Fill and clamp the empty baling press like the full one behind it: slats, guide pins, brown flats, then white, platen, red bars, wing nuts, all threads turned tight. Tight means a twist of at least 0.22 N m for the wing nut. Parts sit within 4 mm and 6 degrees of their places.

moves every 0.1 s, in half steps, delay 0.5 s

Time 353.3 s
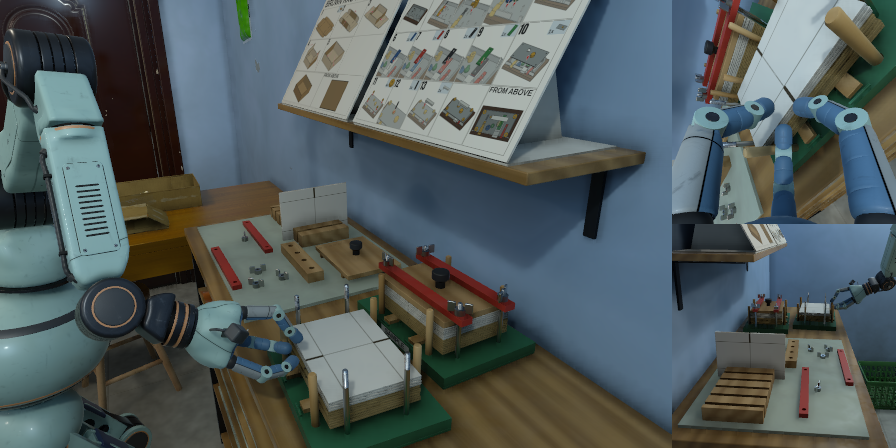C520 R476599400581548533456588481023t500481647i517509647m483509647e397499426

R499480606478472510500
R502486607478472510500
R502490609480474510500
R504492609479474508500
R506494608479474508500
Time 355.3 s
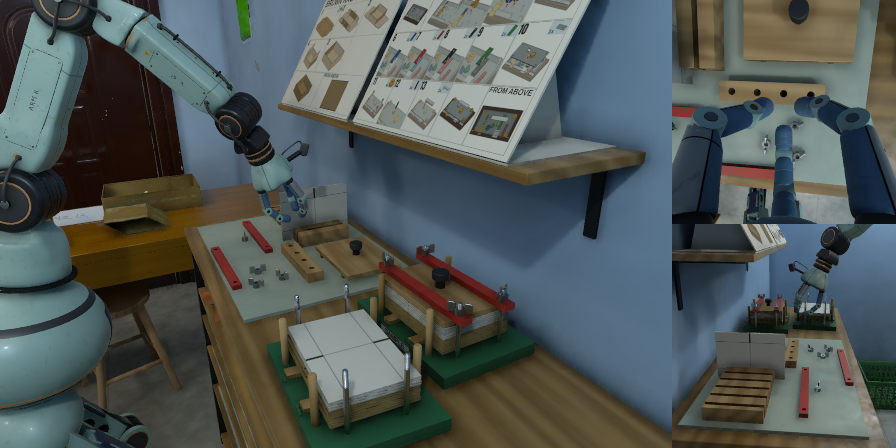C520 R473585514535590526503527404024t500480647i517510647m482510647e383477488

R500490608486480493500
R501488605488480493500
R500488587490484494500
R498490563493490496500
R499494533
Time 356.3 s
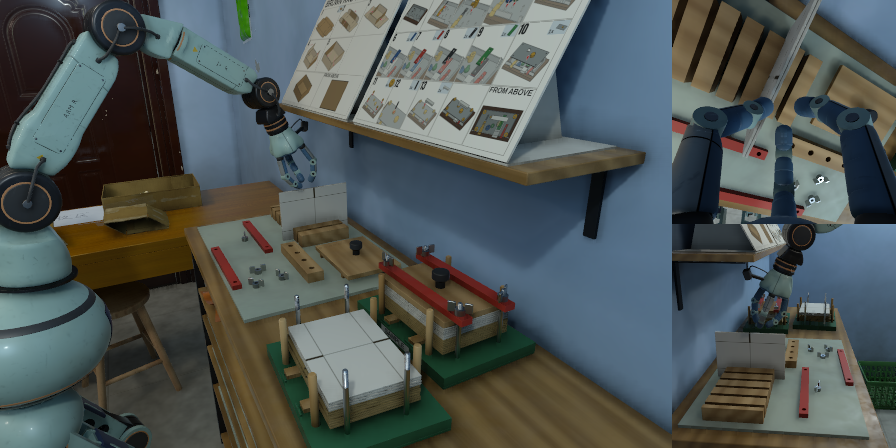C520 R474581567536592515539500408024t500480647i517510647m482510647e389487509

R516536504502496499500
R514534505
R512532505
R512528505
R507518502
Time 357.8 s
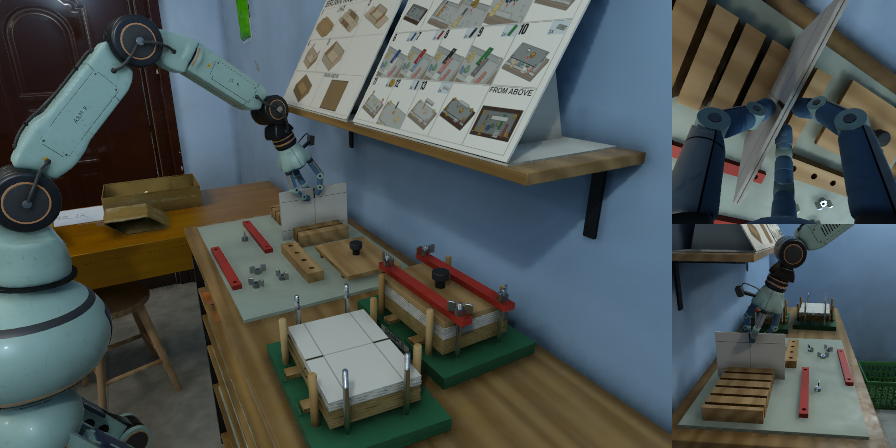C520 R478592569536592517541501409016t500484647i513508646m485508647e395493512

hold
Rt500505498i496497497m506496498
Rt500510496i491494494m512493495
Rt500512494i488492491m515491492
Rm511493493
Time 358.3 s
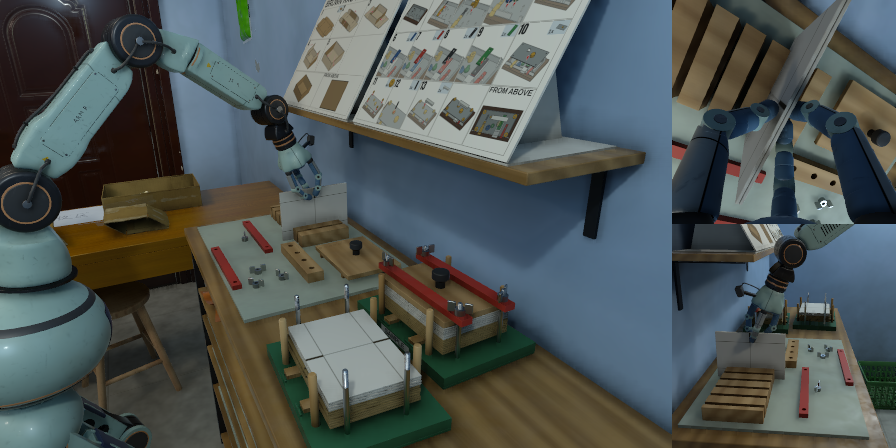C520 R478592568536592517541501409009t500485647i508505647m489507646e395493512

Ri489491492m509493494
Rt500511495i490491493m511493493
hold
hold
R486478493
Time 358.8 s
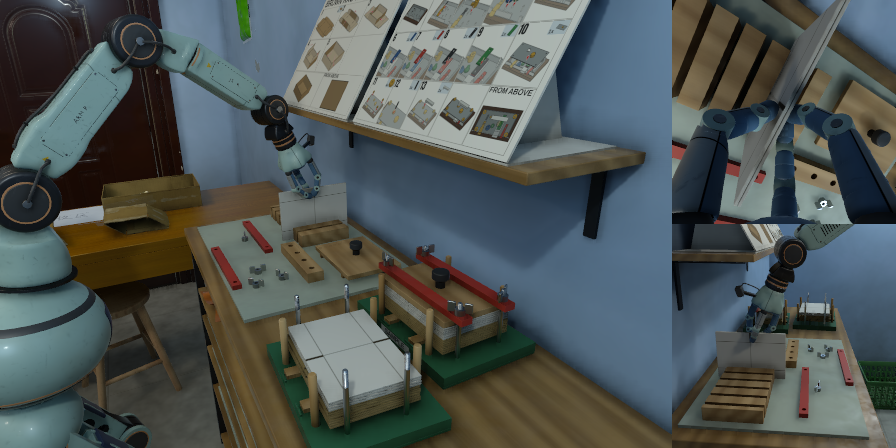C520 R478592569536592517541501409003t500486646i506504646m494505645e395493512

R471454485
R451440470
R440442454502504499500
R454456427509510495500
R477472405515516494500
R493480394517522495500
R500482392516524498500
R505484393516526500500i491491493
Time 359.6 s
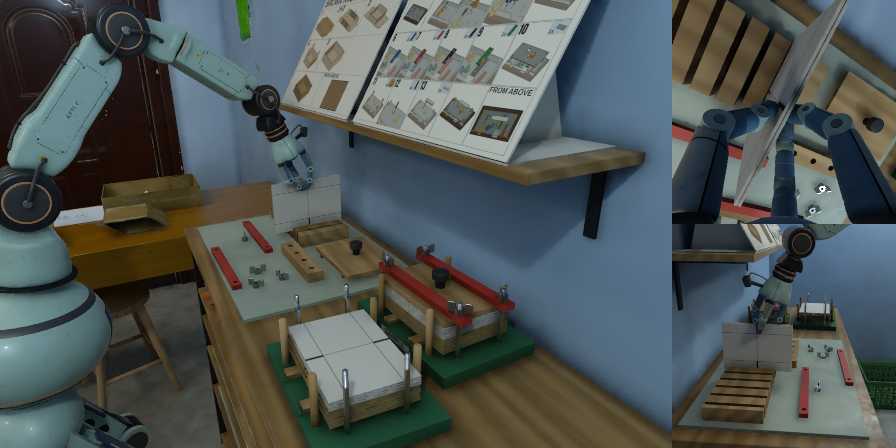C520 R470582564536592517541501409003t500486646i506504646m494505645e385483505

R511486394516528500500
R515486394515530500500
R517484394515532500500
R518486398515532500500
R520488395516532498500
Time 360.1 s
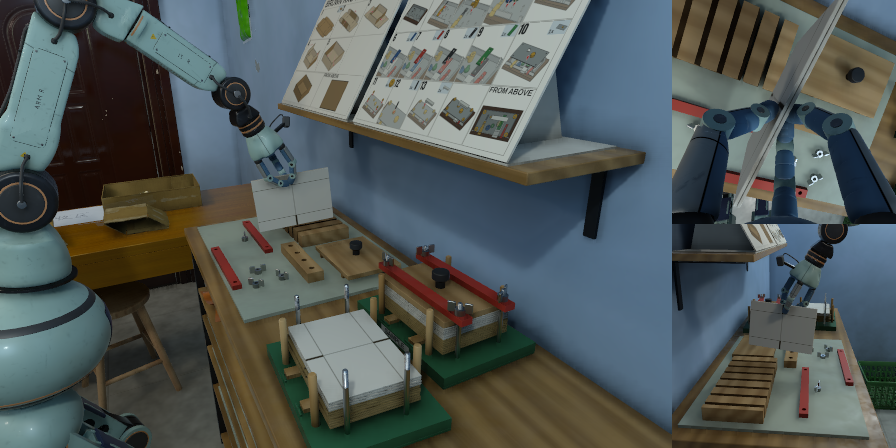C520 R466574535544587524522515404003t500486646i506504646m494505645e372473490

R522488395516534498500
R520490397516534498500
R522490395517534495500
R522492397517532495500
R522492397517532493500
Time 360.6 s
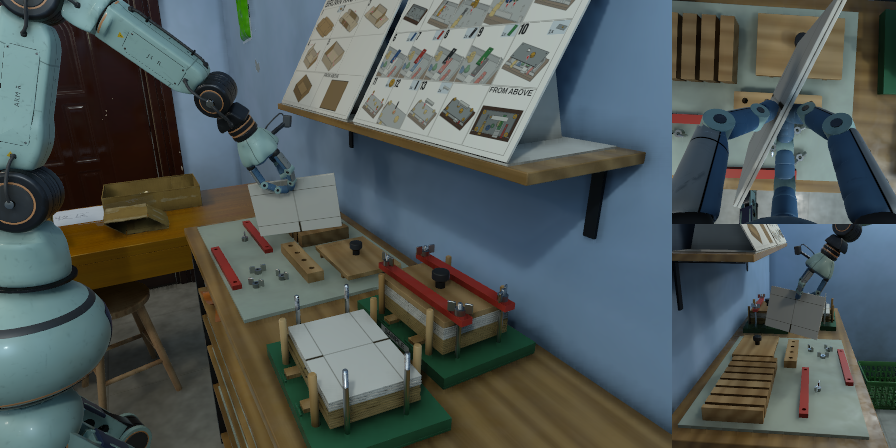C520 R470570508551583523496529404003t500486646i506504646m494505645e366471484

R520492397517532493500i492491494
R522494395518532491500
R522494397518532491500
R522496397518532489500
R524496396518532489500
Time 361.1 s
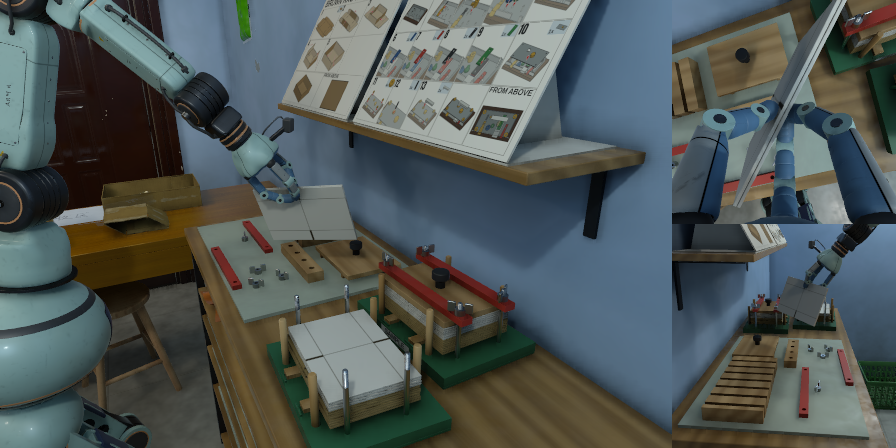C520 R476567479560577520470545416003t500486646i506504646m494505645e368471480

R522498397516532490500
R522502397515532488500
R522504397515530488500
R520506397513530488500t499512494m509492494
R518512396511530489500
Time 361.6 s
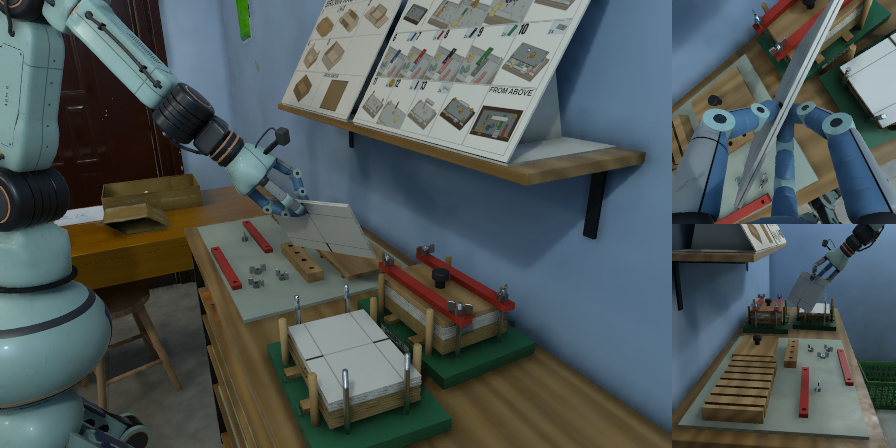C520 R482566450571569513452562438003t500486646i506504646m494505645e375473473

R515516401508530492500
R512516420505524495500
R508514444503516495500t499512494i493492495m509492493
R502508470501508498500
R500502492
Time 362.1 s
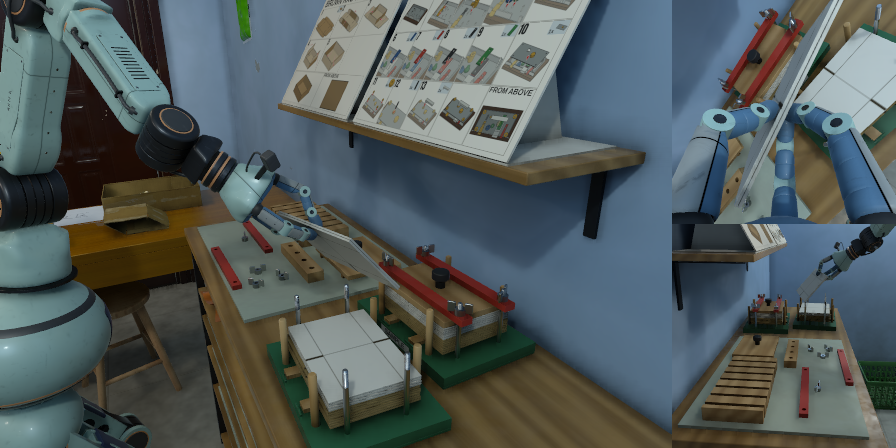C520 R488566421580559501445575463003t500486646i506504646m494504645e384477462

hold
hold
hold
R507518504500506500500
R512538507502512501500t499512494m509491493
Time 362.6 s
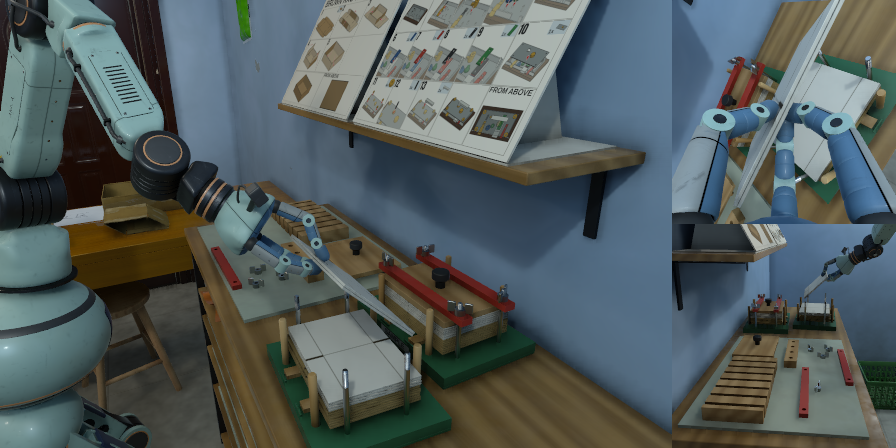C520 R490570405582556491443578475003t500486647i506504646m494504645e388480456

R512558507
R510568506
R507556502
R504534501t500509496i495495497m507493495
R501514502t500503498i498498499m502497498
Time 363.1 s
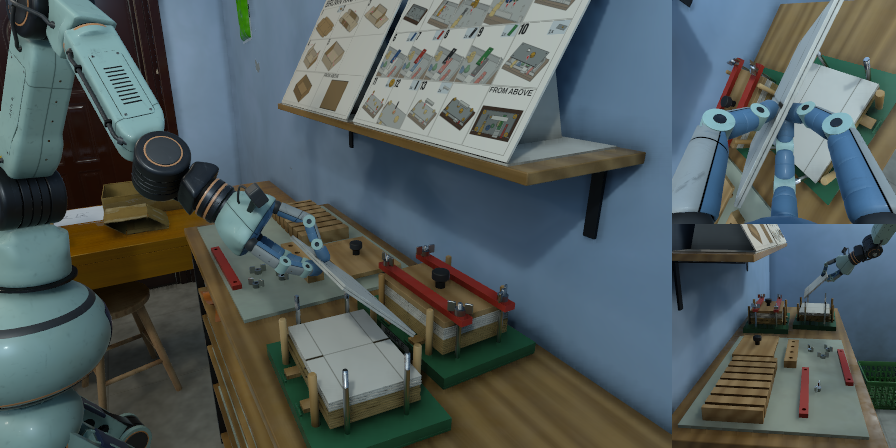C520 R491572405582556489443578477003t500486647i506504646m494504645e391481456

Rt500499500i501500500m499501500
Rt500497500i503502500m497502500
R499498498502498499500t500496500i505502500m496502500
R499496496509490502500t500494500i510505500m493504501
R497498495516480504500t500497499i508504500m493503501
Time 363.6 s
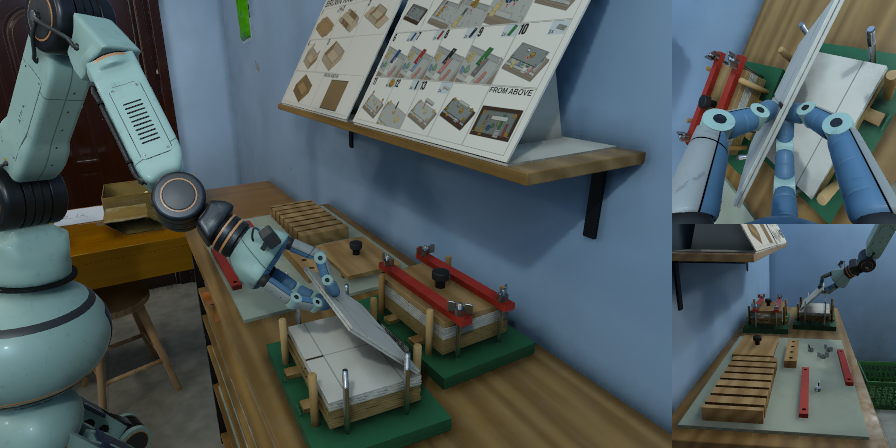C520 R493585406581557487442578478003t500486647i507504646m494504645e397486452

R495498491516476504500t500501499i505503500m494502501
R496498493516476504500t500502500
R497498495516476506500
R494502493518476504500
R485518490518478497500
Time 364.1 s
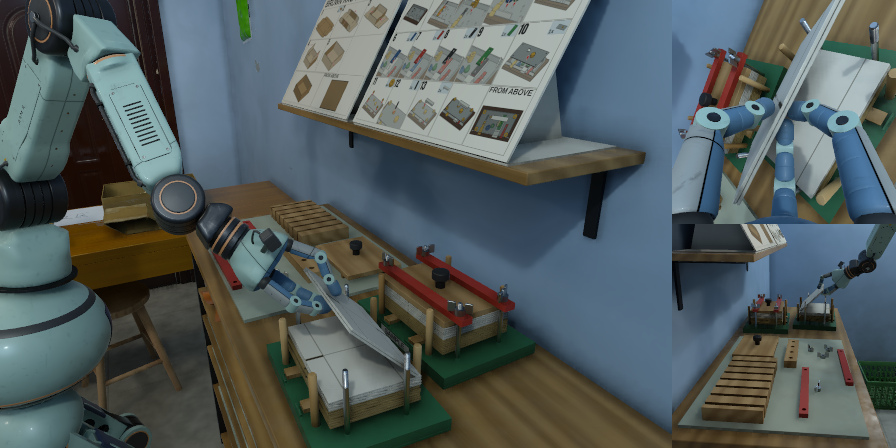C520 R493585406581558497442579479019t500479647i515508646m487508646e397487449

R476534486518482491500
R474546486513488486500
R475550490509496485500
R480550493505500488500
R484548494502500493500
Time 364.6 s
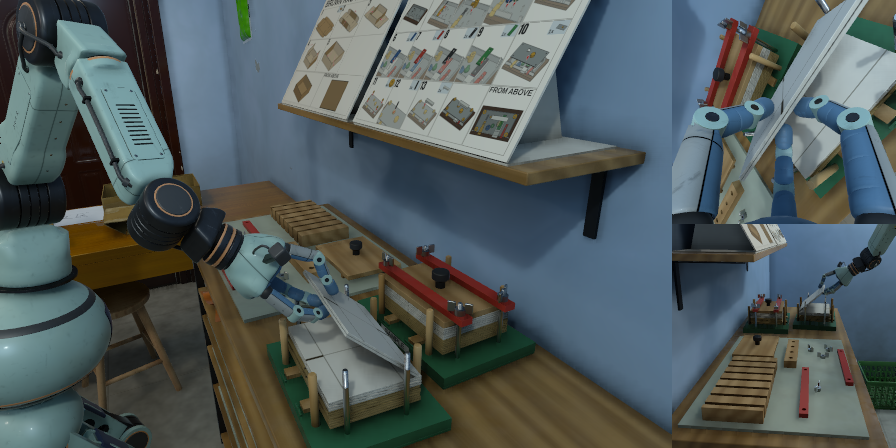C520 R492585405577560521444580478022t500481647i516509646m484509646e399493439

R481538493503500495500
R479526491
R477514490
R477508492
R486504495
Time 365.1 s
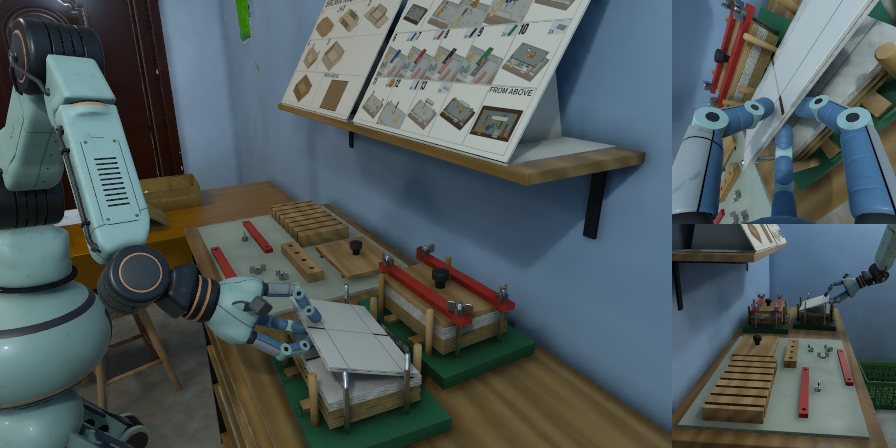C520 R485598402581548532455587482022t500481647i517509646m484509646e402502428

hold
R507502502
R514500505
R512500505
hold
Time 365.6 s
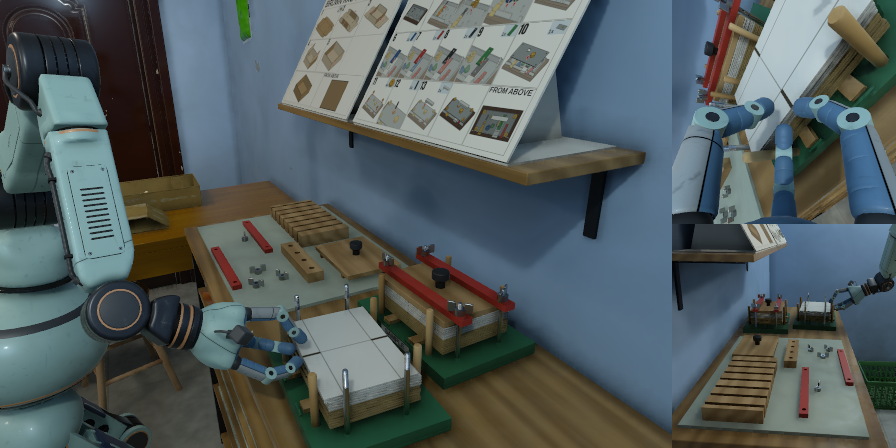C520 R479603400582547532456588483022t500481647i516509646m484509646e401504424

hold
hold
R484484494
R467468486
R461464486
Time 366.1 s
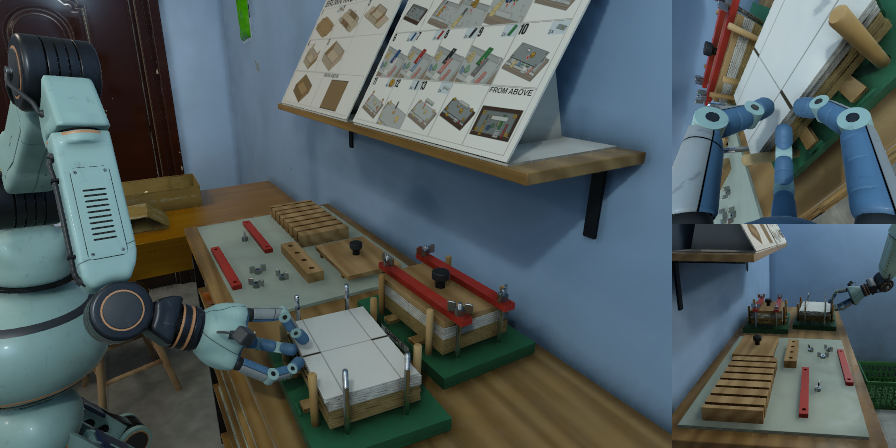C520 R481603401582547532456588483022t500481647i516509646m484509646e402505424

R468470488
R481484493
R495494497
hold
hold
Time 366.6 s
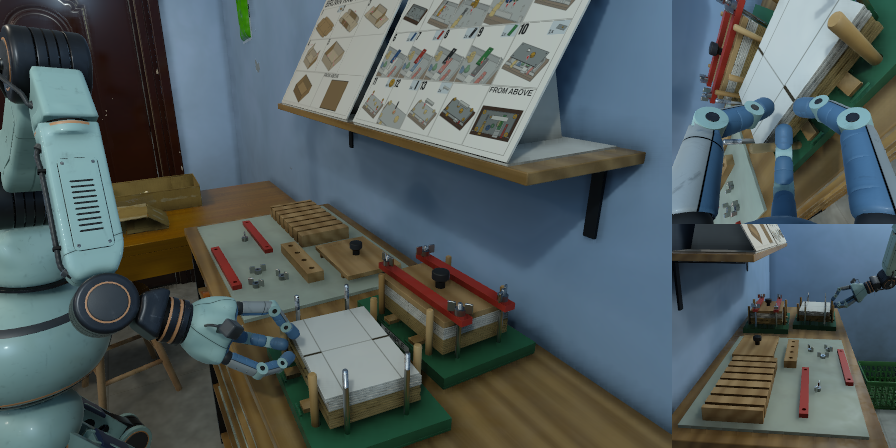C520 R475597398582547532456588483022t500481647i516509646m484509646e397500425

hold
B498497500
B495492500
B492487500
B490482499
B487477499
B484473499
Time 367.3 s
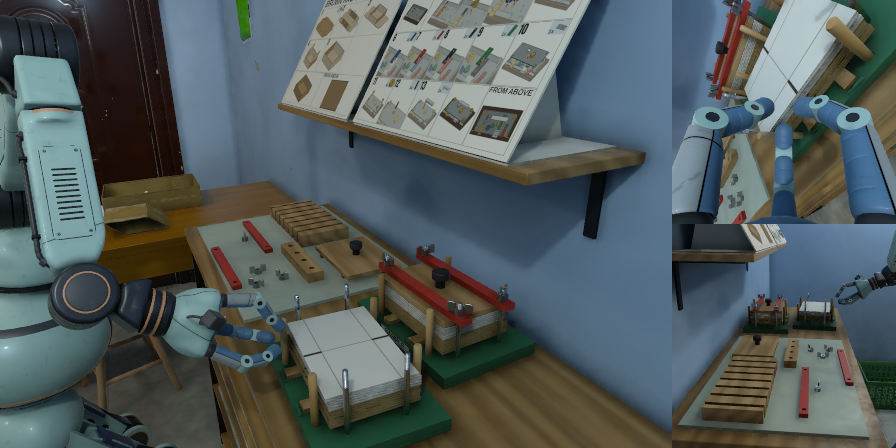C520 R473596398582547532456588483022t500481647i516509646m484509646e396499424

B482470500
B481467499
B480465499
B479464499
B479464499
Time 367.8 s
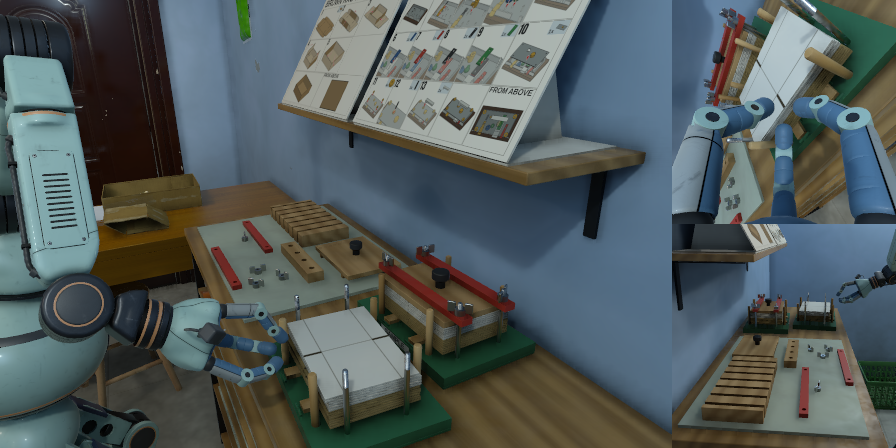C520 R476596385582547532456588483022t500481647i516509646m484509646e398499412

B480465499
B481466499
B481468499
B483471500
B485475500
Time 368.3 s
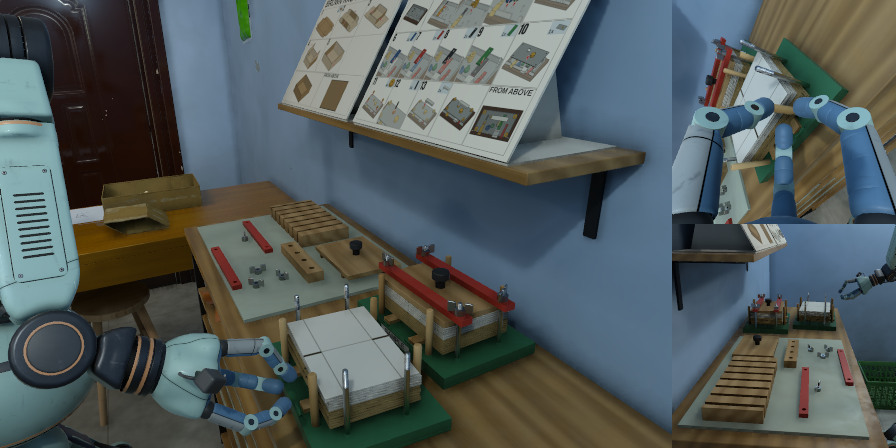C520 R481596363582547532456588483022t500481647i516509646m484509646e403499391

B488479499
B490484499
B493489500
B497494500
hold
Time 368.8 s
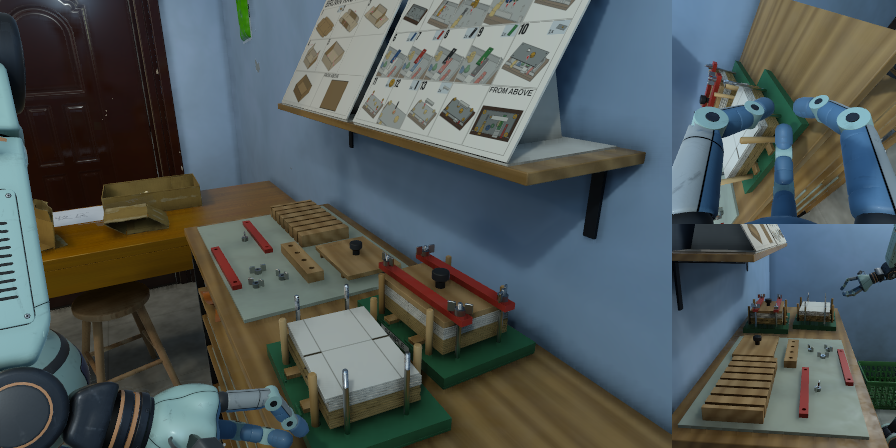C520 R485596344582547532456588483022t500481647i516509646m484509646e408499372

hold
hold
hold
hold
hold
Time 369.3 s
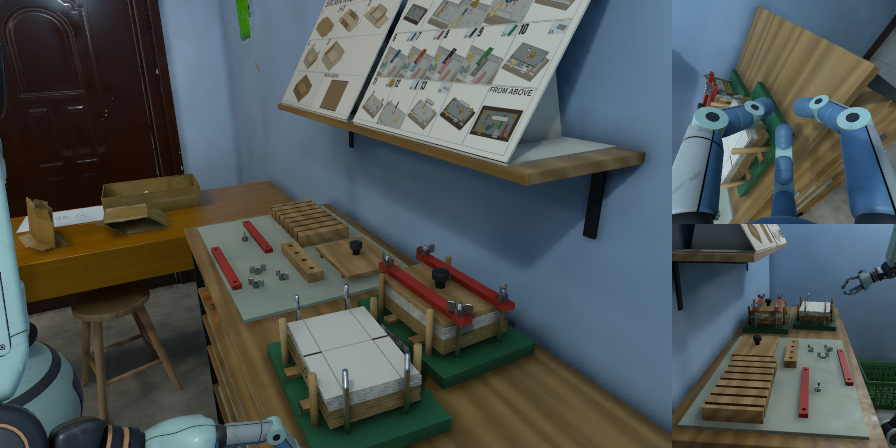C520 R487596337582547532456588483022t500481647i516509646m484509646e409499365

hold
R501494527497496503500t500489500i510506500m490506500
R504486555494492508500
R505478579489488511500
R504474594487484512500
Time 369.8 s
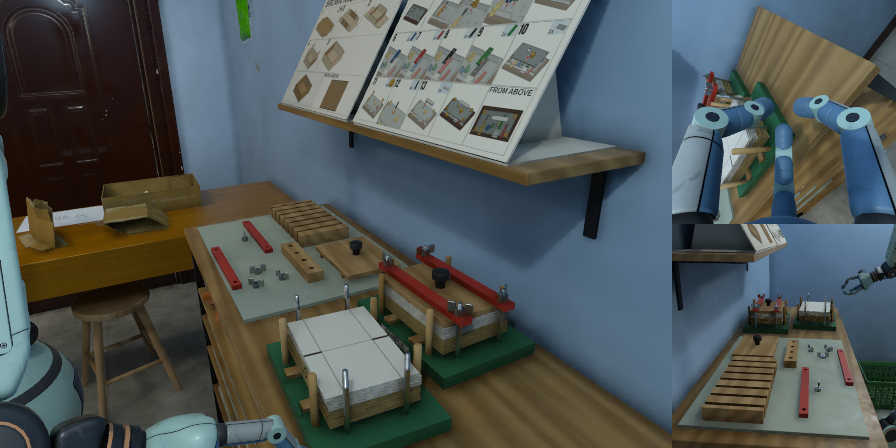C520 R487596338582547532456588483022t500481647i516509646m484509646e409499366

R506474602487484514500
R509476603487484514500
R508476601487484512500
R508478601487484512500
R509482603487484512500
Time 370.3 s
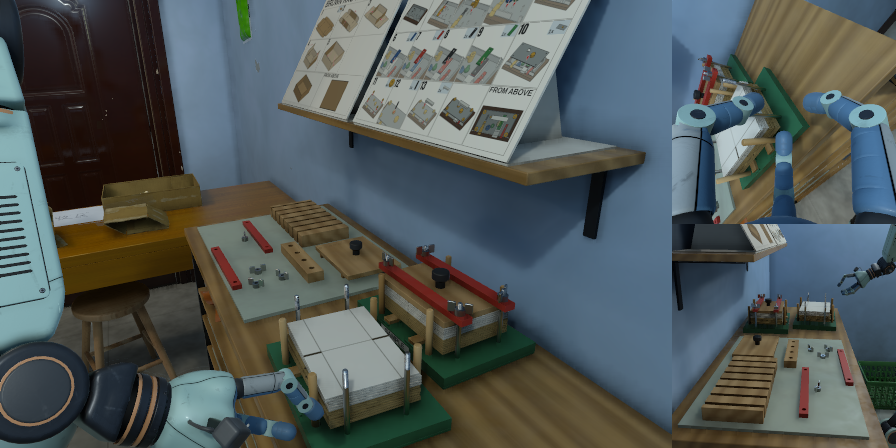C520 R488591357575556535451582471044t500470647i526515646m474515646e408490378

R511486603486484510500
R511488605486484510500
R511490605486484510500
R511492605486484508500
R513492604485486506500
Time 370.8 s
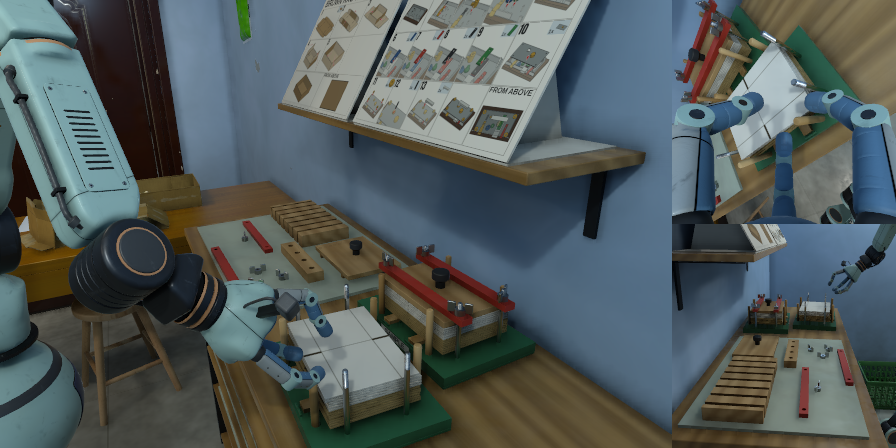C520 R490586385562569536448572454044t500470647i526515646m474515646e404481398

R513494604485486506500
R512496607485484504500
R512498607486484504500
R513502604488486503500
R513506602488486501500
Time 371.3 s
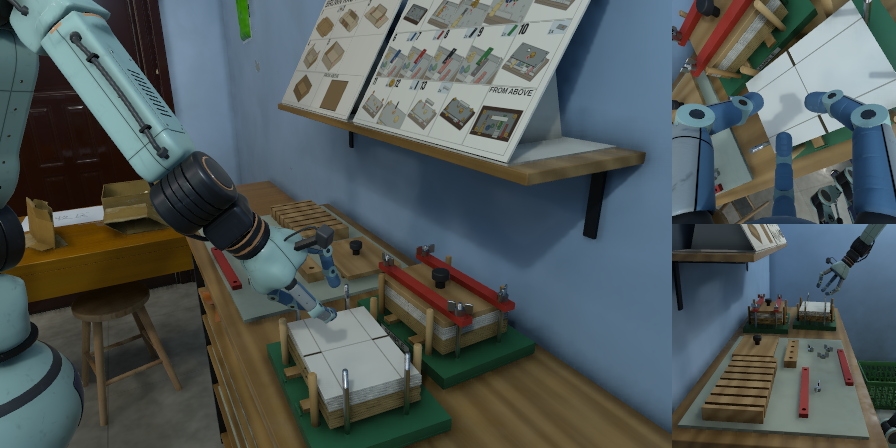C520 R493584414552579534450560437044t500470647i526515646m474515646e400477413

R511510603487484499500
R511512605487484499500
R511516605487486499500
R511518603489486499500
R513520602491484498500
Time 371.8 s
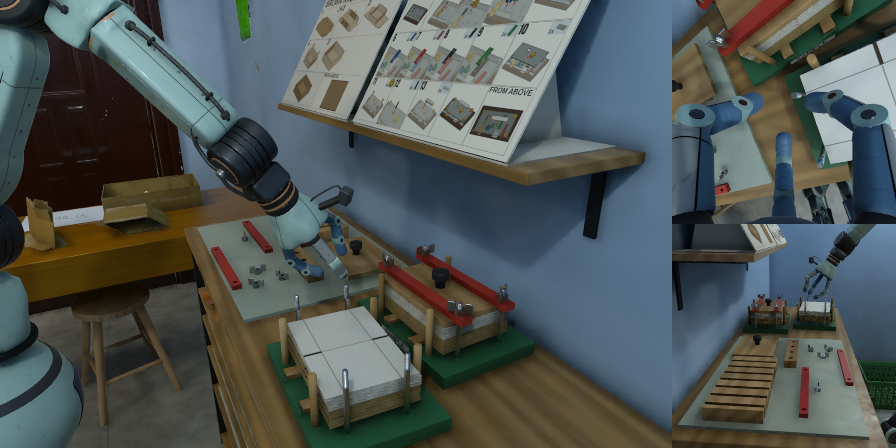C520 R497585443545584529458549423044t500470647i526515646m474515646e400478423

R512522600491484496500
R511524603491486496500
R509524605491486496500
R511526603490486494500
R510526601492486492500
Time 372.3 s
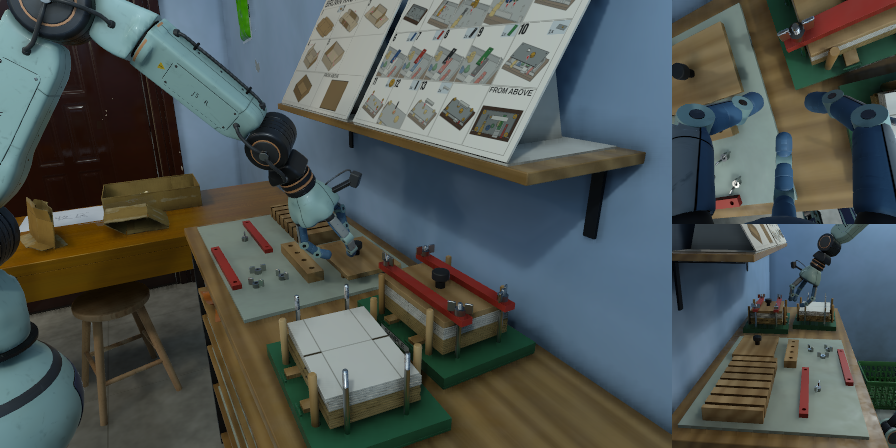C520 R500590471542587526471540413044t500470647i526515646m474515646e406483434

R508526601492486492500
R509526603491488490500
R507526597491488490500
R505522579492490492500
R505514557494494493500
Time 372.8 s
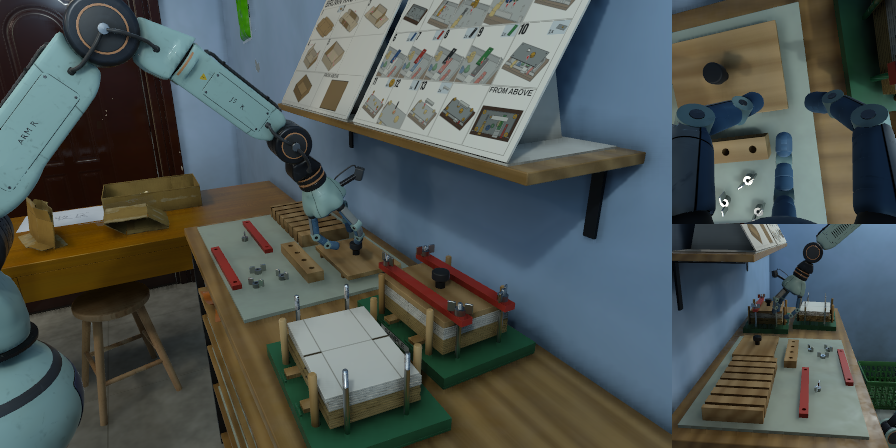C520 R503596499543587523484532407044t500470647i526515646m474515646e413492447

R504506530
R500502508499498498500
hold
hold
R502516501499500504500
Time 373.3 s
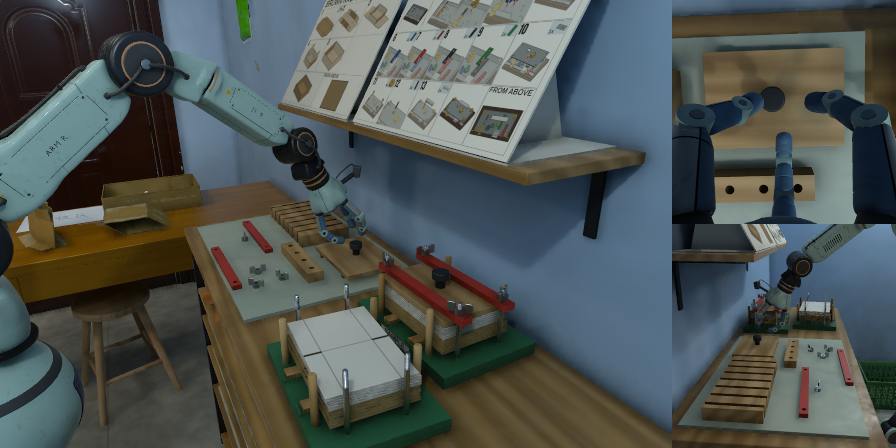C520 R505602521547586520494526404044t500470647i526515646m474515646e417504461

R505530503497500511500
R509534504494500516500
R511532503492500517500
R512526505493500514500
R509518504495500512500
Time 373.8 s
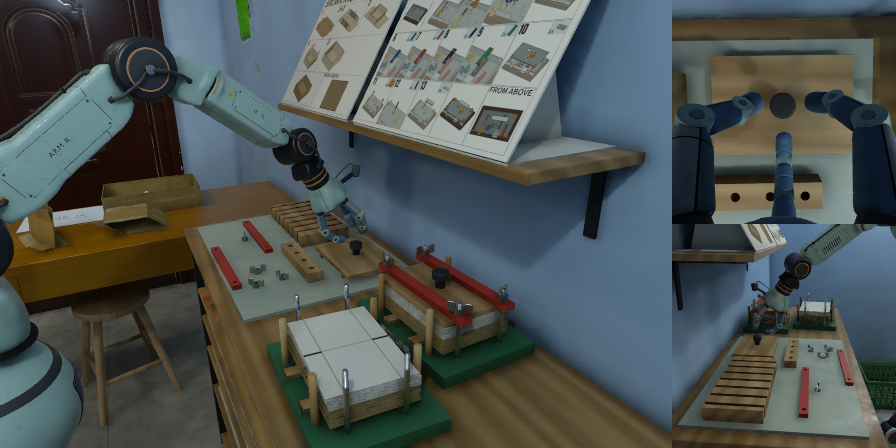C520 R505603521546586520495525403044t500470647i526515646m474515646e417506462

hold
R501502502
hold
Rt500505500i496498500m503498500
hold
